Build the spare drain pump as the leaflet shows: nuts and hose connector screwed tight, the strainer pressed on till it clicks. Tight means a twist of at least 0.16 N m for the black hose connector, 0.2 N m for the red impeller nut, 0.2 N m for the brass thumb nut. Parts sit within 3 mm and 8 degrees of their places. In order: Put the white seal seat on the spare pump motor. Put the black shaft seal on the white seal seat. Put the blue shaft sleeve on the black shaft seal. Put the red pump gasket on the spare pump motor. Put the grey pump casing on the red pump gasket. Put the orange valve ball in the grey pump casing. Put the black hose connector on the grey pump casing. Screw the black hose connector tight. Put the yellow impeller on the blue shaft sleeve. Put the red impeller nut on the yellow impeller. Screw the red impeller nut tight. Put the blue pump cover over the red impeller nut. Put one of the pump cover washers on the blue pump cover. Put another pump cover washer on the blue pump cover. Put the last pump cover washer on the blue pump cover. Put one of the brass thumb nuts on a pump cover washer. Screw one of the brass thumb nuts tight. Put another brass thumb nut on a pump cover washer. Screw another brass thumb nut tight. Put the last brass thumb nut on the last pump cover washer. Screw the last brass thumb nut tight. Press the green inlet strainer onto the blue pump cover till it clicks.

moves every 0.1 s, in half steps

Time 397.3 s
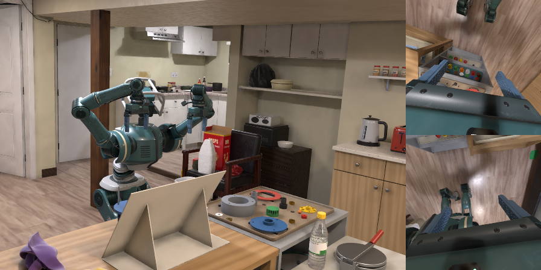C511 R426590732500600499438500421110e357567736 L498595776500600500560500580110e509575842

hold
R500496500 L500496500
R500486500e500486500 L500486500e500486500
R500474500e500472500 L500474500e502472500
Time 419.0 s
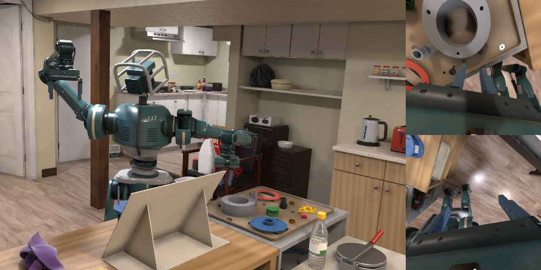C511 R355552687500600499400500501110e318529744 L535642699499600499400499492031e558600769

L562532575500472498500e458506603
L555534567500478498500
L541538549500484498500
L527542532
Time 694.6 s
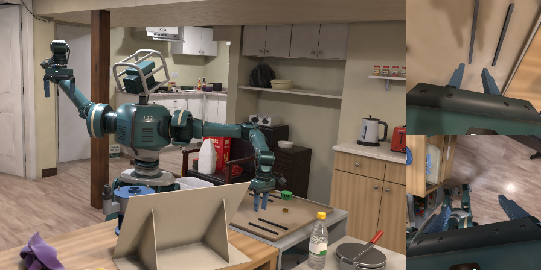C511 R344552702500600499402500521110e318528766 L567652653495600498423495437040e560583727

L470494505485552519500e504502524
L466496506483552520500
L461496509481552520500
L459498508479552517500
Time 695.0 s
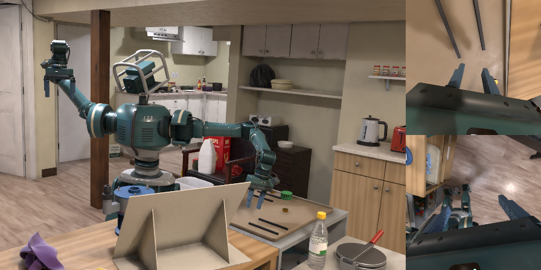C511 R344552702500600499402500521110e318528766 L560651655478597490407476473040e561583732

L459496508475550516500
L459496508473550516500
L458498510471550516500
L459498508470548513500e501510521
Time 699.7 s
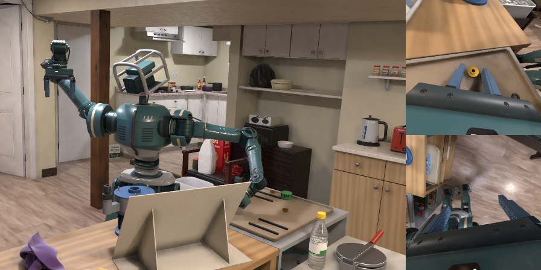C511 R344552702500600499402500521110e318528766 L527663661426560470463501593038e560593743

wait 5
L500500500500500500490
hold
hold
hold
hold
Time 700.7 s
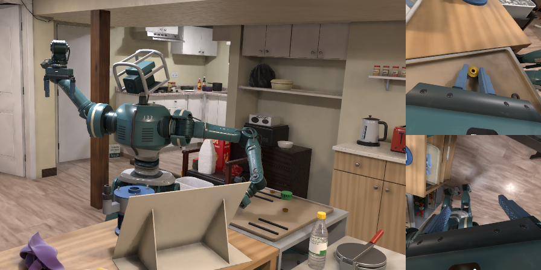C511 R344552702500600499402500521110e318528766 L527663661426560470463501593024e560593743

L502478500
L503458503500500498500
L509462506505500489500
L516478508509500480500
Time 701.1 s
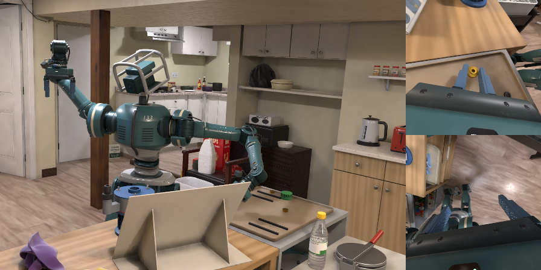C511 R344552702500600499402500521110e318528766 L529656662430565471463501593024e560592746

L518492509514500468500
L518500509517500457500
L518502509520500451500
L520502509521500450500
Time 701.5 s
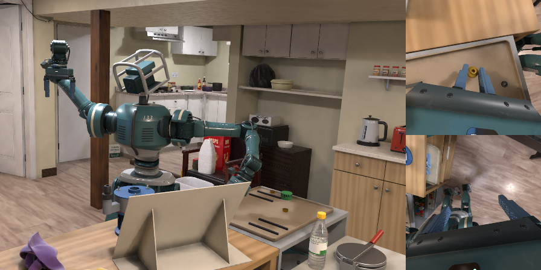C511 R344552702500600499402500521110e318528766 L533656664454587482462500593024e560586746

L524504512521500450500e503486480
L526504513521500450500
L528502511521500450500
L528502513521500450500
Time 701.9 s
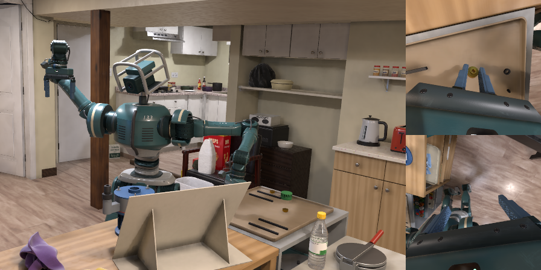C511 R344552702500600499402500521110e318528766 L539656667490599496463500593024e561583741

L530500514521500450500
L530498514521500450500
L528496513521500450500
L526496513518500451500
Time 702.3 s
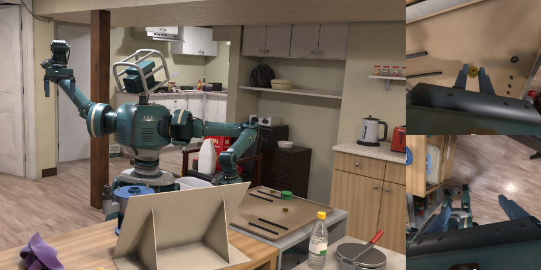C511 R344552702500600499402500521110e318528766 L545656670527596511462500593024e561583731

L524496510518500453500
L520498509517500455500
L515498506516500463500
L513500505511500472500
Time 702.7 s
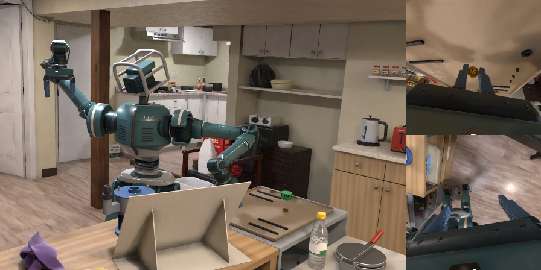C511 R344552702500600499402500521110e318528766 L549655671554581522462500593024e559585719

L511510507508500485500
L509520506
L505526503500500500500
L502524500
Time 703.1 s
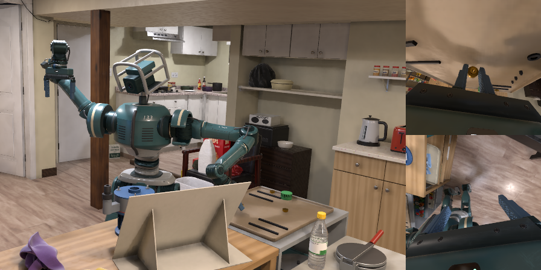C511 R344552702500600499402500521110e318528766 L551659672557578524462500593024e558587717

L500514500
hold
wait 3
L500500500
L500504500
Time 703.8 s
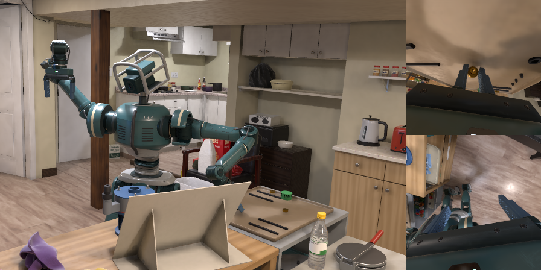C511 R344552702500600499402500521110e318528766 L551660672557579523462500593024e558587716

L500508500
L500508500
L500508500
L498510500
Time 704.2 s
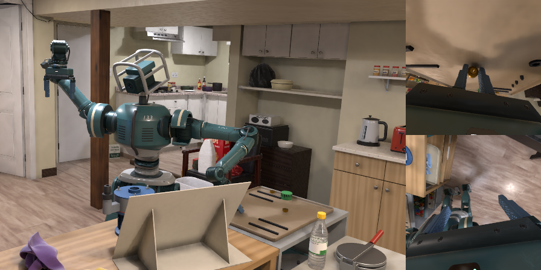C511 R344552702500600499402500521110e318528766 L551662672557579523462500593024e558587716

L498510500
L500500500
hold
hold
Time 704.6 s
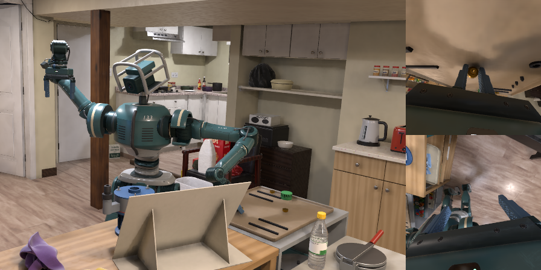C511 R344552702500600499402500521110e318528766 L551662672557579523462500593024e558588715

hold
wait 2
L500500500500500500516
hold
hold
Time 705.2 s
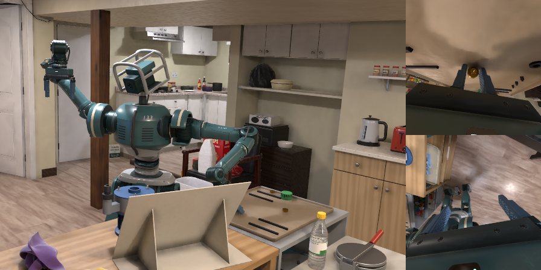C511 R344552702500600499402500521110e318528766 L551662672557579523462500593033e558587715

hold
hold
hold
hold
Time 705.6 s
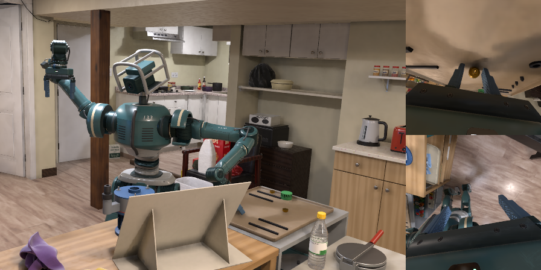C511 R344552702500600499402500521110e318528766 L551662672557579523462500593040e558587715

hold
L500498500
L500490500
L502480500
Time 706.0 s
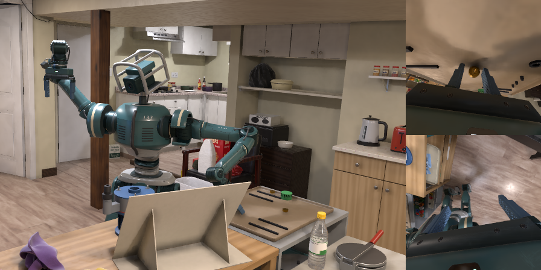C511 R344552702500600499402500521110e318528766 L551662672557579523462500593040e558587716

L502484500496500507500
L500494500494500517500
L500500500488500530500
L498502500484500539500
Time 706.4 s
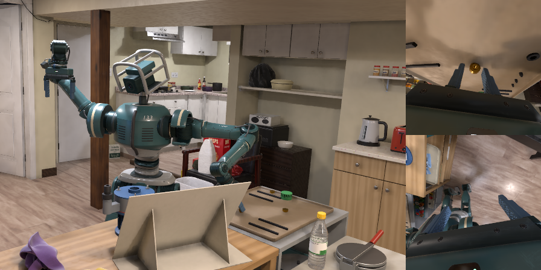C511 R344552702500600500402500521110e318528766 L551660672547586519462500593040e560584722

L498504500481500545500
L498504500482500547500
L500502500482500549500
L500502500480500549500
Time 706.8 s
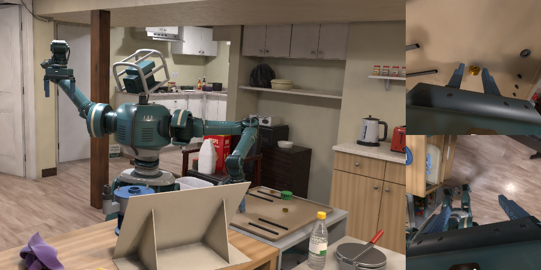C511 R344552702500600499402500521110e318528766 L551660672515599507462499593040e561580737

L500500498480498549500e498498559
L500498498480498547500
L500498498480500547500
L500496500482500547500
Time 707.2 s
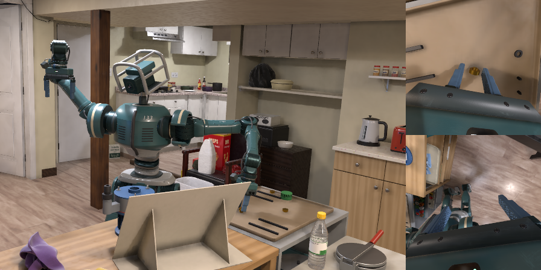C511 R344552702500600499402500521110e318528766 L551660672480598492462500592040e560580747

L502496500482500549500
L502494500480500549500e500530518
L500494500480500547500
L500492500481500545500
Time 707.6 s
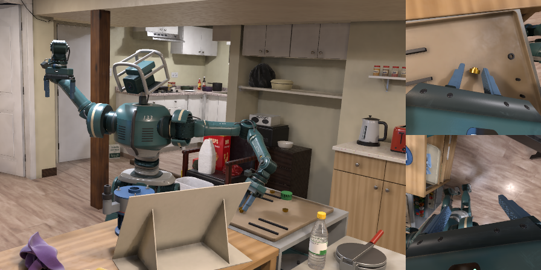C511 R344552702500600499402500521110e318528766 L551659672447582478461500592040e560585751

L502492500484500539500
L502494500488500532500
L500496500490502522500
L500496500492500515500
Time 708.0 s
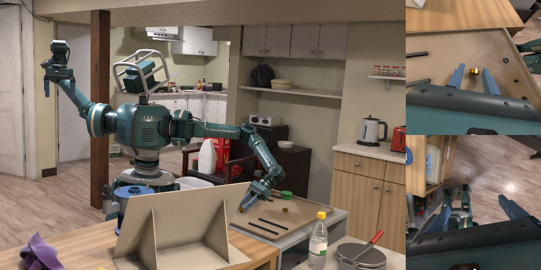C511 R344552702500600499402500521110e318528766 L551658672429564471462500592040e560590749

hold
L500500500500500502500
L500500500
hold
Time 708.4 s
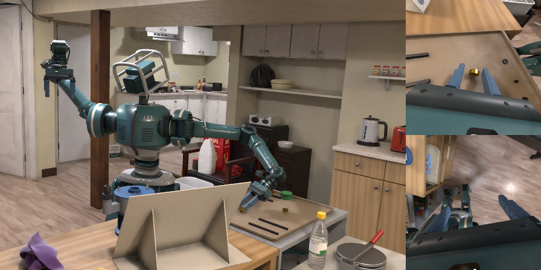C511 R344552702500600499402500521110e318528766 L551658672427561470462500592040e560591749

hold
L500502502
L499504506
L498506508
L499508506
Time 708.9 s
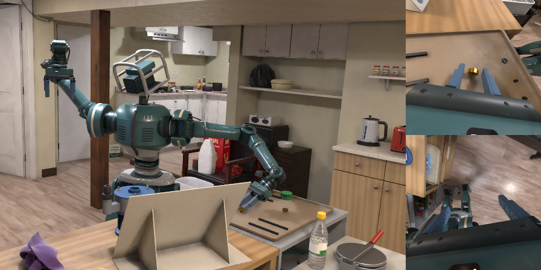C511 R344552702500600499402500521110e318528766 L551658673427562470462500592040e560591749

L500510502
L500510500
L500510500
L500510500
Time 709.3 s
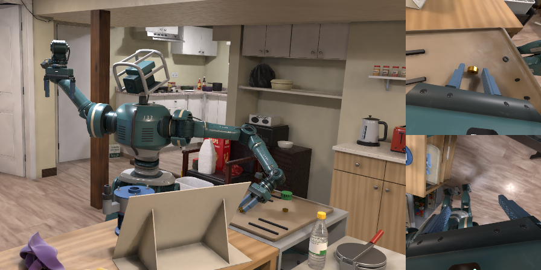C511 R344552702500600499402500521110e318528766 L551661674427561470462500592040e560591749

L500510500
L500510500
L502512500
L502512500
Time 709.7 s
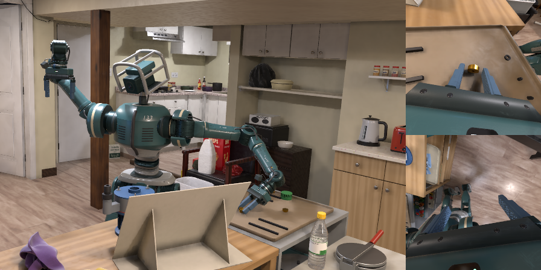C511 R344552702500600499402500521110e318528766 L551663674427561470462500592040e560592747

L500500500
hold
hold
hold
hold
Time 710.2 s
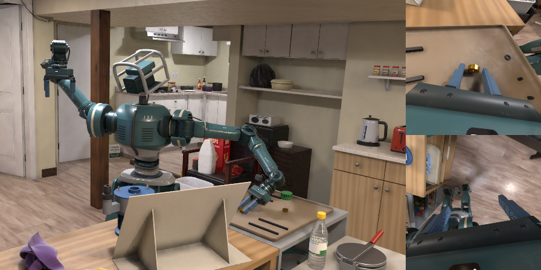C511 R344552702500600499402500521110e318528766 L551663674427562470462500592040e560591747

hold
L500500500500500500478
hold
hold
hold
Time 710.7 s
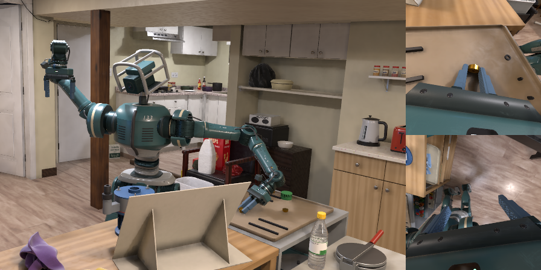C511 R344552702500600499402500521110e318528766 L551663674427562470462500592025e560591748

hold
hold
L500490500
L500480500500500498490
L498482500503500495500
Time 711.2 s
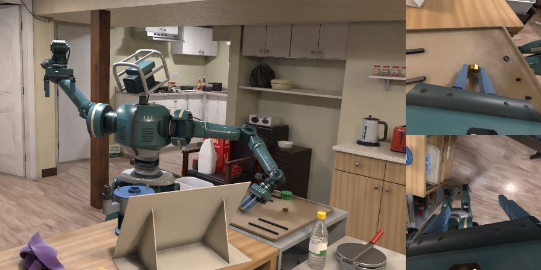C511 R344552702500600499402500521110e318528766 L551661674428562470462500592025e560591749

L496490499507500487500
L498498500510500476500
L500504500513500464500
L502506500517500457500
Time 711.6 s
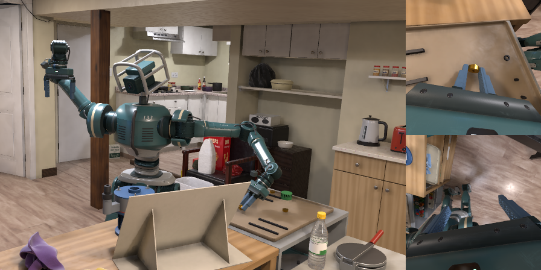C511 R344552702500600499402500521110e318528766 L551660674439576475462500592025e560586751

L500506500520500453500
L500506500520500451500
L500504500520502451500e501476486
L501502502520500453500
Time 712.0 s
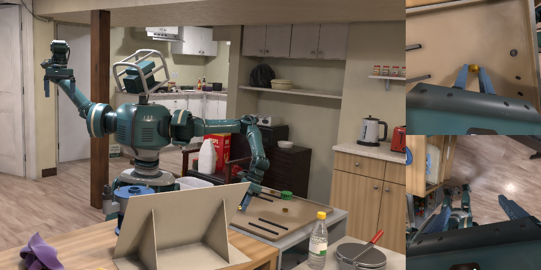C511 R344552702500600499402500521110e318528766 L551661674470595488462500593025e560579749

L501502502520500451500
L501504502520500451500
L504500501520500451500
L504498501520500451500
